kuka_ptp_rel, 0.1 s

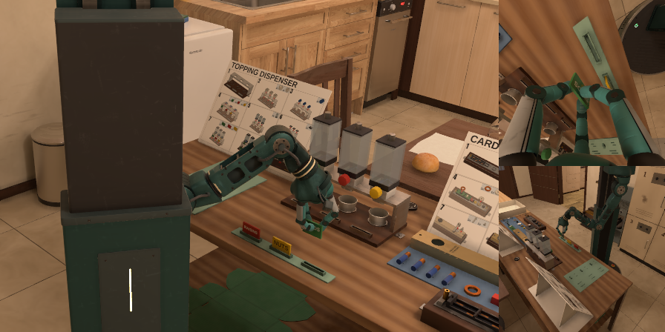R joints 96 16 111 -9 -81 -158, 33 -453 99, 9 -15 -98, 45 89 -9, 15, tips 0 -21 152, 5 3 149, -19 11 153. Torso joints 637. Base. Camera -1192 82 883, 86 -26 -43, -26 -96 6

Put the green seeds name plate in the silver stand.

PTP_REL {A1 -3.96, A2 1.32, A3 -0.97, A4 -2.73, A5 -1.08, A6 2.96}
GRIP(0.8)
